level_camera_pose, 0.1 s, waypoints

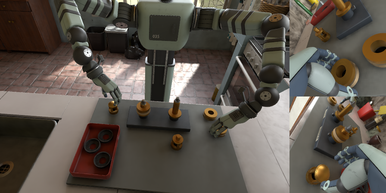R -132 515 535, 0 100 0, 86 0 -50, 52, tips 12 7 105, 18 72 105, 3 72 105, -11 72 102. L 309 576 427, -5 99 10, 94 1 35, 67, tips 12 0 105, 18 -81 106, 4 -79 106, -11 -78 102. Base. Camera 610, 1 69 73, 100 -1 0
R467629384500600500586500450052t500500500i500500500m500500500r500500500 L577644357495599510594501535067t500500500i500500500m500500500r500500500 B500500500

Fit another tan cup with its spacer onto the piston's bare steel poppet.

R467629384500600501586500449052 L577645357491597522593501536068t500502500i500502500m500499500r500498500 B501500500
